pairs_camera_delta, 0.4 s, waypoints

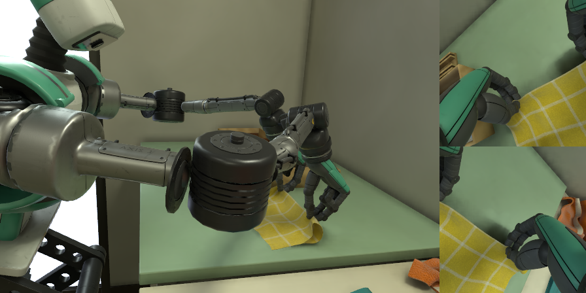R 200 147 763, -32 93 17, 91 25 34, 0, tips 17 45 122, 24 57 124, 6 55 124, -10 43 56, -22 42 51. L 160 106 909, -31 94 17, -91 -24 -34, 0, tips 17 -45 122, 23 -57 124, 6 -54 123, -10 -43 56, -22 -42 51. Base. Camera 377, 4 -96 -26

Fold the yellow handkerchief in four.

R: position x=+16 y=+15 z=+9 rotation rx=-0.3 ry=-0.2 rz=+0.8 thumb thumb_x=+0 thumb_y=+9 thumb_z=-4 index index_x=-1 index_y=-5 index_z=-2 middle middle_x=+0 middle_y=-5 middle_z=-2 ring ring_x=+0 ring_y=+0 ring_z=+0 little little_x=+1 little_y=-1 little_z=+0 | L: position x=+16 y=+15 z=+9 rotation rx=-0.6 ry=-0.2 rz=+1.0 thumb thumb_x=+0 thumb_y=-8 thumb_z=-4 index index_x=+0 index_y=+6 index_z=-2 middle middle_x=+0 middle_y=+3 middle_z=-1 ring ring_x=+0 ring_y=+0 ring_z=+0 little little_x=+1 little_y=+1 little_z=+0 | base forward=+0 left=+0 turn_left=+0.0
